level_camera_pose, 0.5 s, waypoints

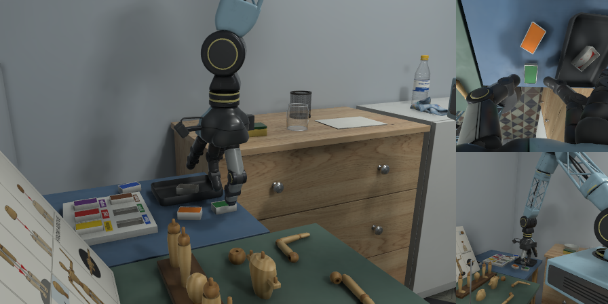R -13 297 763, -2 100 6, -40 -6 91, 46, tips 0 -36 176, 30 124 157, 0 34 178, -30 124 157. Base. Camera 349, 0 28 96, 100 1 0
R497574441498600506460494591046t500500500i500500500m500500500r500500500 B500500500

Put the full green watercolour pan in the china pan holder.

R497579441497600505459494591037t500505500i500499501m500495500r500499501
